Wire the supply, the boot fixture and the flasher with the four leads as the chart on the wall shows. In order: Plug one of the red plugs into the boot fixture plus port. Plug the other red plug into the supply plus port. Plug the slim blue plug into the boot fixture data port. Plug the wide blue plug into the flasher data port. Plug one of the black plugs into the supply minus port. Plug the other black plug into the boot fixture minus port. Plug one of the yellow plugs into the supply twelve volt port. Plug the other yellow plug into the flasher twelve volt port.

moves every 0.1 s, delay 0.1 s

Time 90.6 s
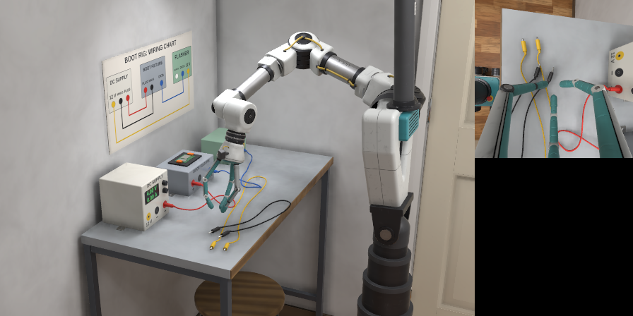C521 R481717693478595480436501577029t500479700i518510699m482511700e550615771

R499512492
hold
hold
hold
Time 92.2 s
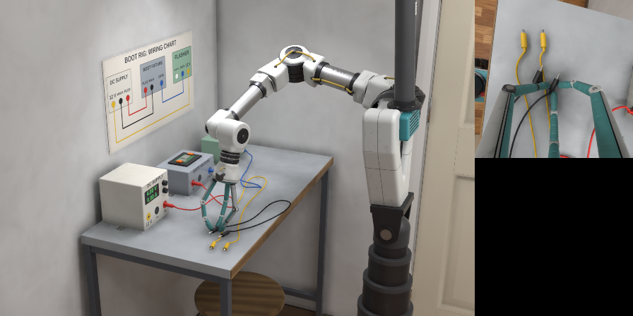C521 R480731690481596479431502572017t500484699i514508700m490507697e544624768

Rt500506500i495497500m500499502
Ri495497500
Rt500504498i495497498m500498500
Rt500512496i486492494m509493497
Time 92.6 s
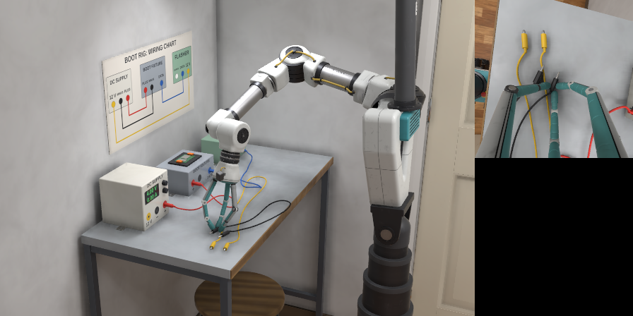C521 R480731690481596479431502572011t500486700i509506700m492506698e544624768

Rt500520493i478487489m518488492
Rt500522493i477485489m520486491
R499504500t500521492
R499499500m519487491
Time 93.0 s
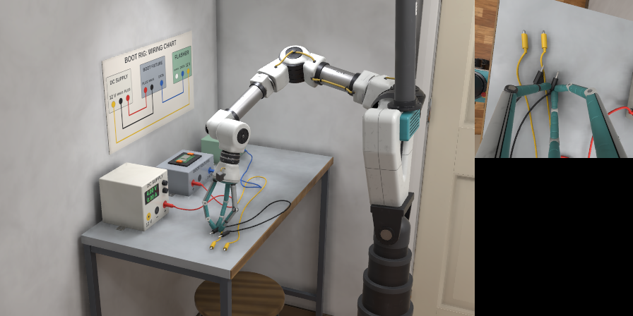C521 R480732690481596479431502572005t500487699i504505698m494505697e544624768

R499491500
R500475500
R500460499t500517494i484487491m516489492e508477503
R502464499t500506499i490493495m510495496
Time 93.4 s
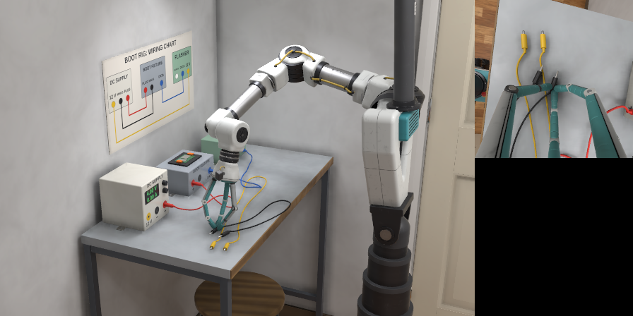C521 R480729690481596479431502572000t500494696i503502698m495502697e545623768

R501478498t500507498i488493494m511494495
Rt500495503i501500502m498503503
Rt500499503i499499502m500501503
Rt500500502
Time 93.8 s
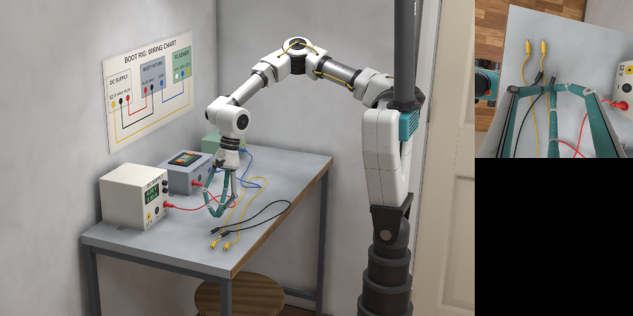C521 R480721690481596480431502572000t500493698i504502698m494502698e546617768

Rt500504500m504498500
Rt500495500i507504499m495503500
Rt500489500i512507499m490506499
Rt500487500i513507499m489507499
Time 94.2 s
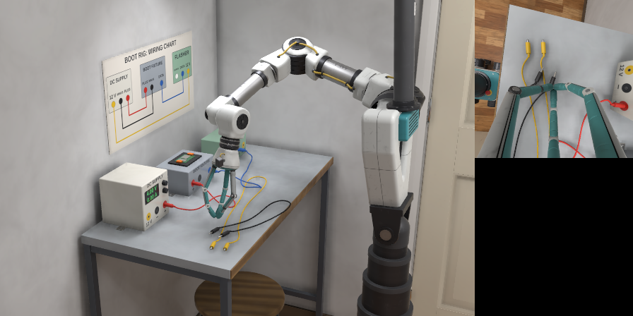C521 R480720690481596480431502572006t500490700i507504700m492504700e546617768

Ri508505500
hold
Rm499501500
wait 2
R500506498500498500500
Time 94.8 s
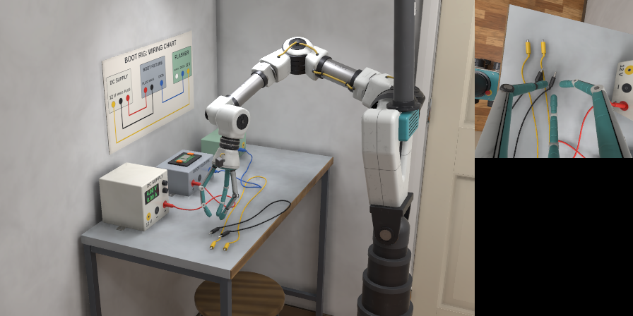C521 R480721690481596480431502572029t500479700i518510700m482510699e546617768

R499514497500496500500
R498520496500493500500
R498521496501493501500t500503500i498499500m502499500
R499520497t500506498i493496498m506497498
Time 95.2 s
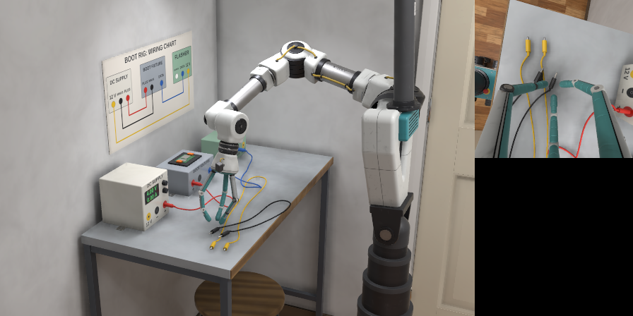C521 R479725690482596479427502569029t500479700i518510700m482510699e545620768

R500518498t500502500i498499500m501499500
R500515498500499500500
R500512498
R500508498
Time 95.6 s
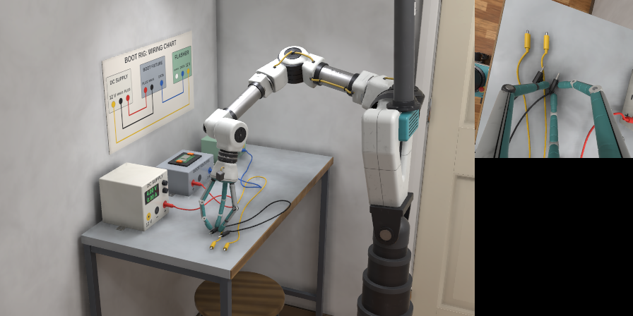C521 R479731690482596479425501566022t500482700i515509699m486508698e544625768

R501507498m498502502
Rt500506500i496497500m500500503
hold
Ri496497500m499500503
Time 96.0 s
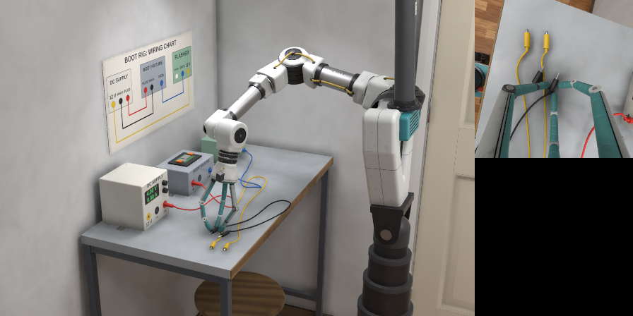C521 R479731690482596479425501566017t500484700i514508700m489507697e544625768

Rt500506500i495498500m500499502
Rt500502500i499500500m500499502
Rt500502499i498499499m497500501
Rt500508497i491493496m505495498
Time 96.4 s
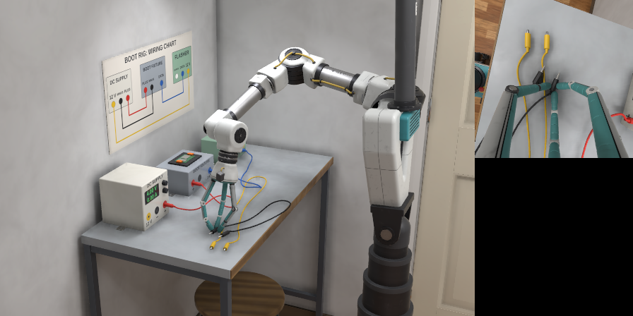C521 R479731690483596478425501566012t500486700i511507700m491507698e544626768

Rt500516494i482488492m513491495
Rt500521492i478486489m519487491
Rt500519493i482487491
R500501499i486486493
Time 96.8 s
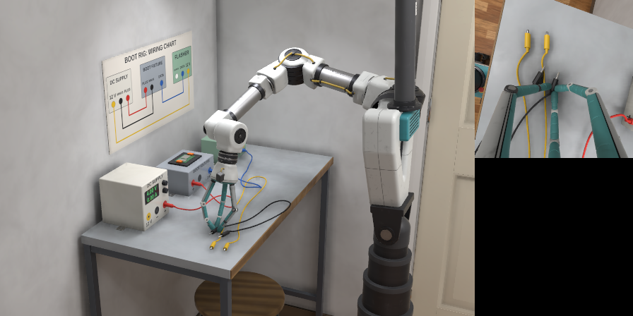C521 R479732689483596478425501566006t500488698i504506697m493506697e543626768

R500495499i487486493m517487492
R500483499
R500465498t500519493i487485493
R501460498t500514496i494489497m509490496e508478503
R502470499t500513496
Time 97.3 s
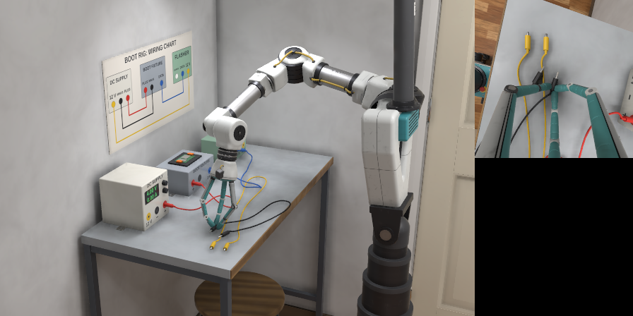C521 R479728689483596478425501566005t500488698i504505697m494506697e544624768

Rt500514496i494488496
Rt500515495
hold
Ri487492494m510492496
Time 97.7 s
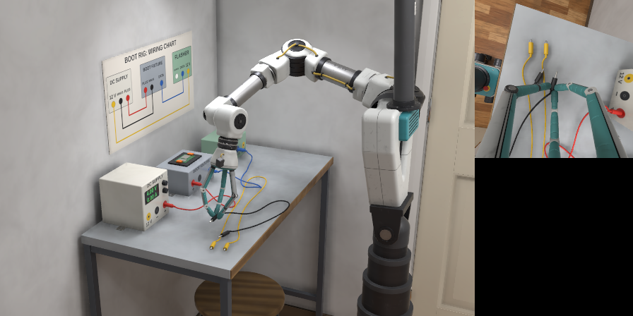C521 R479720689482596478425501566006t500487699i506504698m494505697e546619768

hold
Re500517506
Re501531511
Re503544516
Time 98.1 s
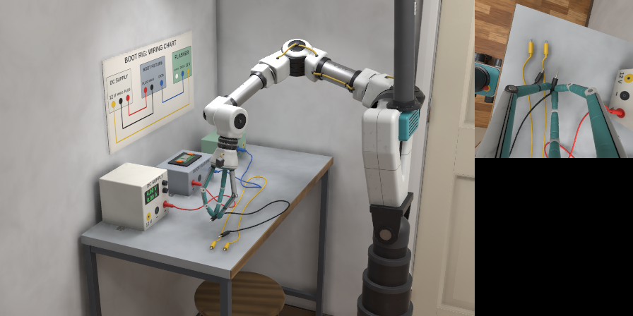C521 R479720689483596478425501566006t500488699i504506698m494506698e546620769

Re503548514
Re503550511
Re503550508
Re503551504
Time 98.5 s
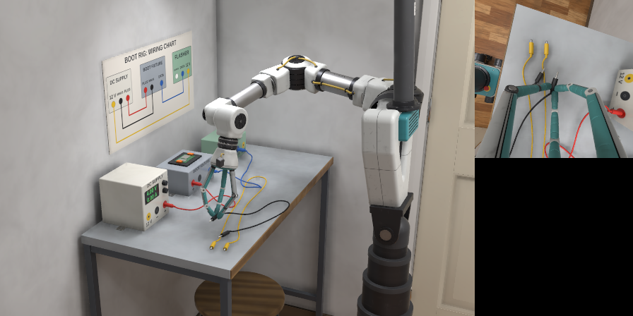C521 R479720689483596478425501566006t500488699i504506698m494506698e547634773

Re503544502
hold
hold
hold
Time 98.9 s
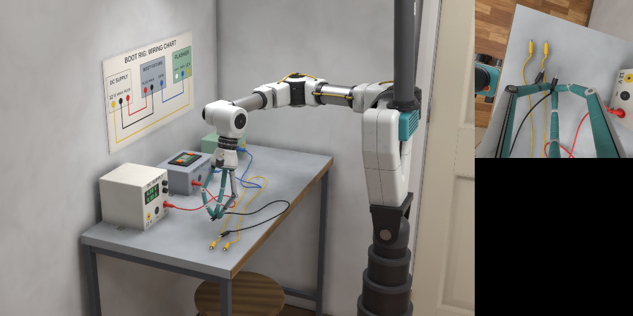C521 R479720689483596478425502566006t500488699i504506698m494506698e548649774

hold
R495499499503510501500
R490499499505520502500
R486499499507528503500
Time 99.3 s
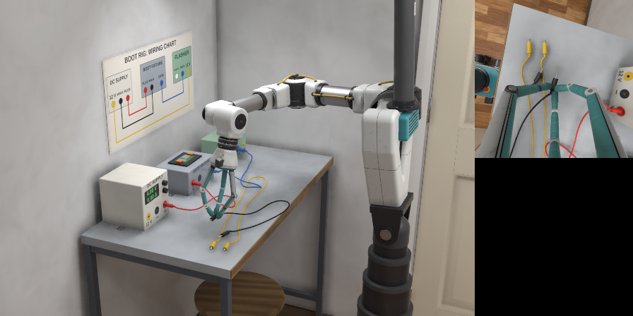C521 R478720690481596481428500570006t500488699i504506698m494506698e547649774

R484499499507531503500
R483499499508532503500
R483499500508532503500
R482499500508532503500
